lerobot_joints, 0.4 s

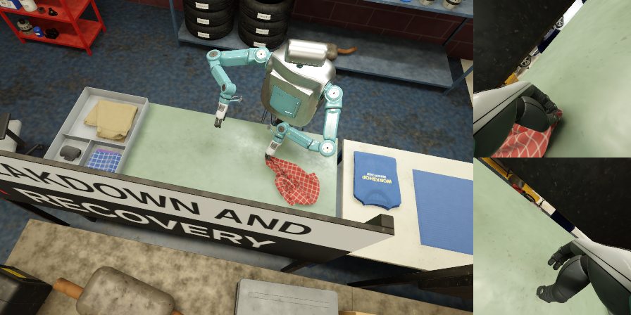R joints 66 64 -61 128 48 -73 53, 478 -240 153, 5 1 -100, 99 16 5, 47, tips 15 16 124, 21 78 126, 4 78 125. L joints 69 32 -94 122 21 -94 100, 432 102 29, 3 1 -100, -99 -15 -3, 0, tips 14 -47 121, 21 -53 125, 4 -50 123. Torso joints 302. Base. Camera 1263 366 1585, -40 -24 -89, -59 81 5
{"right_j1.pos": 65.6, "right_j2.pos": 63.5, "right_j3.pos": -61.3, "right_j4.pos": 128.2, "right_j5.pos": 47.7, "right_j6.pos": -73.2, "right_j7.pos": 53.4, "right_grip.pos": 49, "right_thumb_x.pos": 15.0, "right_thumb_y.pos": 16.0, "right_thumb_z.pos": 124.3, "right_index_x.pos": 21.4, "right_index_y.pos": 77.8, "right_index_z.pos": 125.6, "right_middle_x.pos": 4.2, "right_middle_y.pos": 77.8, "right_middle_z.pos": 125.0, "left_j1.pos": 69.1, "left_j2.pos": 32.5, "left_j3.pos": -94.1, "left_j4.pos": 122.2, "left_j5.pos": 21.1, "left_j6.pos": -93.9, "left_j7.pos": 99.9, "left_grip.pos": 0, "left_thumb_x.pos": 14.0, "left_thumb_y.pos": -47.3, "left_thumb_z.pos": 121.3, "left_index_x.pos": 21.5, "left_index_y.pos": -52.6, "left_index_z.pos": 125.0, "left_middle_x.pos": 3.6, "left_middle_y.pos": -49.8, "left_middle_z.pos": 123.4, "t1.pos": 301.9, "forward.pos": 0.0, "left.pos": 0.0, "turn_left.pos": 0.0}

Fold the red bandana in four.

{"right_j1.pos": 65.5, "right_j2.pos": 63.6, "right_j3.pos": -61.3, "right_j4.pos": 128.2, "right_j5.pos": 47.7, "right_j6.pos": -73.1, "right_j7.pos": 53.4, "right_grip.pos": 49, "right_thumb_x.pos": 15.1, "right_thumb_y.pos": 15.7, "right_thumb_z.pos": 124.3, "right_index_x.pos": 21.3, "right_index_y.pos": 77.5, "right_index_z.pos": 125.7, "right_middle_x.pos": 4.3, "right_middle_y.pos": 77.9, "right_middle_z.pos": 125.0, "left_j1.pos": 68.8, "left_j2.pos": 30.6, "left_j3.pos": -93.5, "left_j4.pos": 120.7, "left_j5.pos": 21.6, "left_j6.pos": -94.9, "left_j7.pos": 100.4, "left_grip.pos": 0, "left_thumb_x.pos": 19.0, "left_thumb_y.pos": -72.1, "left_thumb_z.pos": 107.4, "left_index_x.pos": 19.2, "left_index_y.pos": -31.2, "left_index_z.pos": 113.4, "left_middle_x.pos": 4.7, "left_middle_y.pos": -41.7, "left_middle_z.pos": 118.7, "t1.pos": 301.9, "forward.pos": 0.0, "left.pos": -0.2, "turn_left.pos": 0.0}
